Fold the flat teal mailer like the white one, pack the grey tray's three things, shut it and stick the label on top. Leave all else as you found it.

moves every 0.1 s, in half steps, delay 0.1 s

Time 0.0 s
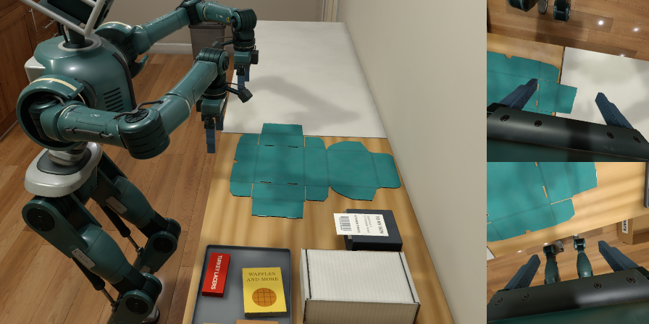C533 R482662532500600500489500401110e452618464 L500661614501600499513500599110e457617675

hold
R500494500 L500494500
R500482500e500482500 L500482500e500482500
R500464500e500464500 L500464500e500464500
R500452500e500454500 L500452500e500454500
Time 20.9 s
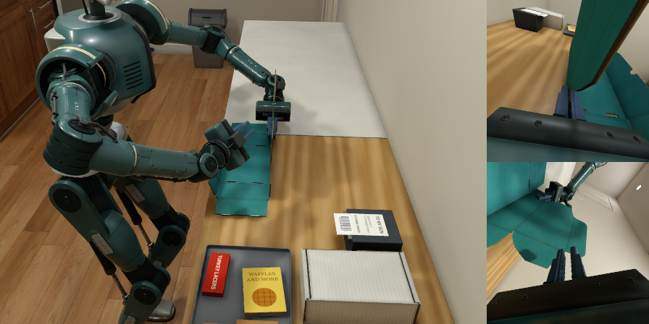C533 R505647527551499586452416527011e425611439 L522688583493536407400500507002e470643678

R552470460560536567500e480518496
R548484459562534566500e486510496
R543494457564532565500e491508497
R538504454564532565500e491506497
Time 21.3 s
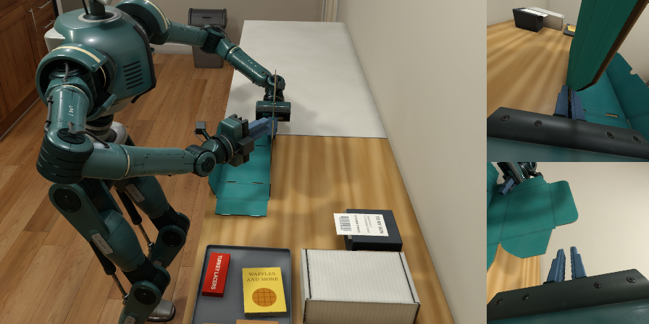C533 R516641518572496569502400491011e421615438 L522688583493536407400500507002e470643678

R532514456564532565500e492502496
R524524458564532565500e495498497
R517532461565530565500e497490499 Le503494501
R510540465567530564500
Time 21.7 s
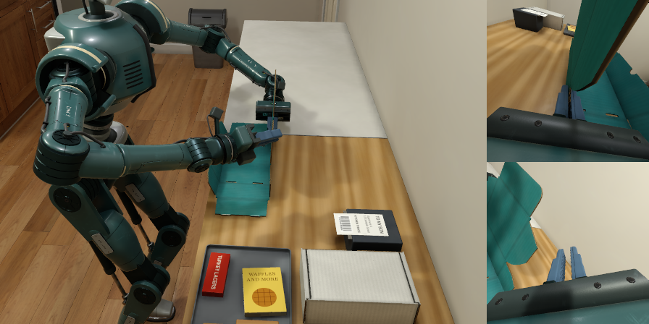C533 R522646508587509549541432439011e419615437 L522688583493536407400500507002e470643678

R505544469567532562500
R496548474565530563500
R487554481565530563500
R479556488567530562500
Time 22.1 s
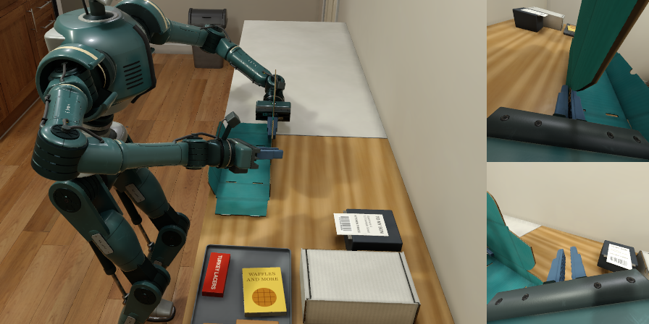C533 R522654503588526539544483412011e419613437 L522688583493537407400500507002e470643678

R473556494565530563500
R465556501565530563500e493498498
R459552509565530563500e494506500
R452550514563528564500e486508496
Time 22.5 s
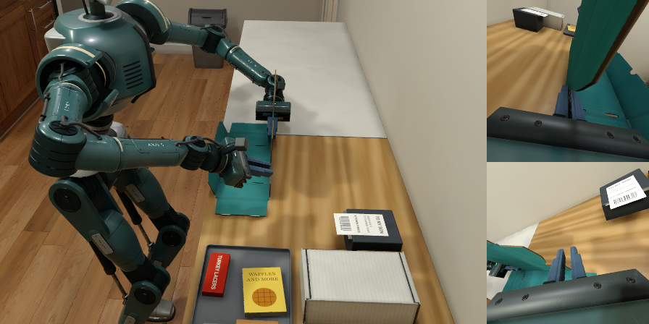C533 R516666503579547538518542411011e419611437 L522688583493536407400500507002e470643678

R450544521562528562500e491504499
R446538528560526560500e496496501
R444532535560524560500e501490502
R445522537555520558500e496498499
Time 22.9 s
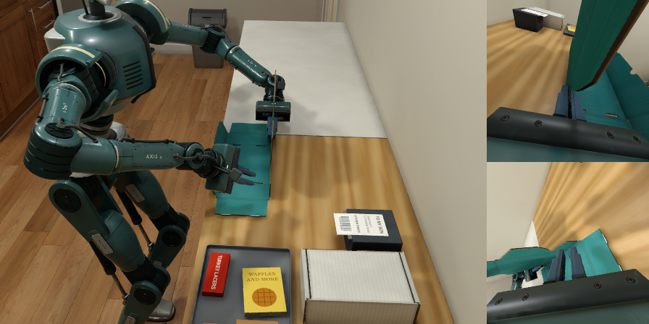C533 R505675507563561548476575438011e417612437 L522688583493536407400500507002e470643678

R447516536551518553500e489516497
R444510540551516553500e482528495
R439502545553516558500e480528496 Le500498500
R437492550556514562500
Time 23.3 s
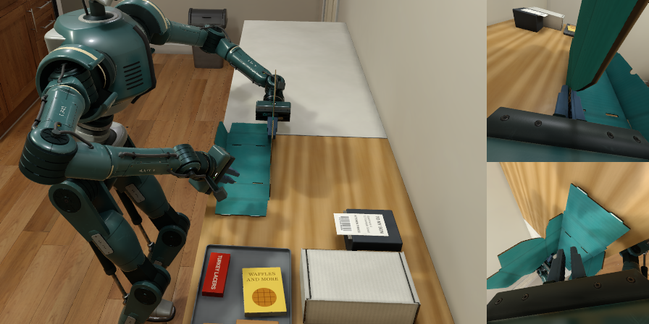C533 R493678515545561565439574473011e414614436 L522688583493536407400500507002e470643678

R433484552559510563500
R429478553557504564500
R424476557555498564500
R435480546545496553500
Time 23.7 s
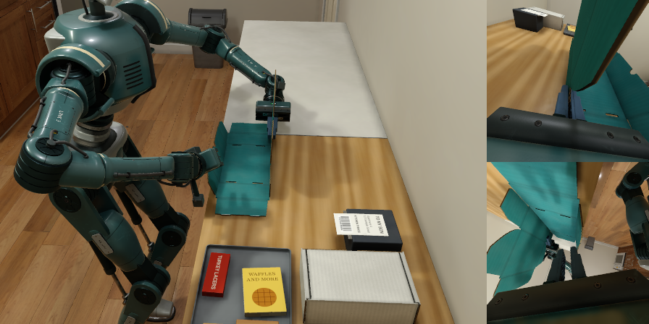C533 R478674526523547585410543501011e411619436 L522688583493536407400500507002e470643678

R466488524524496528500
R490496508
hold
hold
